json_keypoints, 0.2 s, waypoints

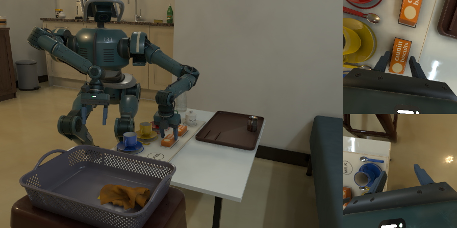R 489 86 122, 33 0 -94, 0 -100 0, 74. L 403 402 39, -32 11 -94, 33 94 0, 54. Base. Camera 1620 446 543, -95 -3 -31, -4 100 4
{"right": {"points": [449.5, 85.8, 235.0, 489.2, 133.1, 121.8, 489.5, 38.7, 121.9]}, "left": {"points": [441.4, 388.1, 152.3, 415.6, 436.4, 39.3, 391.1, 367.1, 39.2]}, "base": [0.0, 0.0, 0.000]}

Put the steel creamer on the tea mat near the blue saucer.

{"right": {"points": [449.7, 84.6, 235.3, 489.2, 132.9, 122.5, 489.8, 38.5, 121.8]}, "left": {"points": [442.8, 389.5, 166.2, 416.9, 438.2, 53.5, 392.4, 368.9, 53.1]}, "base": [0.1, -0.1, 0.000]}
